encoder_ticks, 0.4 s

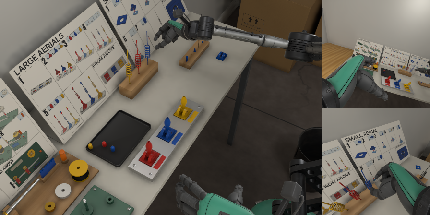R joints 36 45 -18 89 12 -63 105, 666 -427 155, 67 22 -71, 31 -95 -1, 19, tips 15 23 124, 15 70 126, 7 44 74, -10 40 66, -22 39 60. L joints 9 40 37 137 85 -79 49, 408 246 371, 21 -80 -57, -98 -14 -17, 96, tips 15 12 123, 21 -106 124, 4 -106 125, -13 -107 122, -28 -104 102. Torso joints 236. Base. Camera 423 661 1081, 14 -64 -76, -98 -20 0
2454,2561,1847,3066,2187,1332,3244,19,15,23,124,15,70,126,7,44,74,-10,40,66,-22,39,60,2154,2507,2472,3607,3012,1144,2606,96,15,12,123,21,-106,124,4,-106,125,-13,-107,122,-28,-104,102,236,0,0,2048

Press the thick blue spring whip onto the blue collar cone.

2459,2558,1845,3059,2183,1335,3243,19,15,23,124,15,70,126,7,43,74,-10,40,65,-21,39,60,2154,2507,2472,3607,3012,1144,2606,96,15,12,123,21,-106,124,4,-106,125,-13,-107,122,-28,-104,102,236,0,0,2048
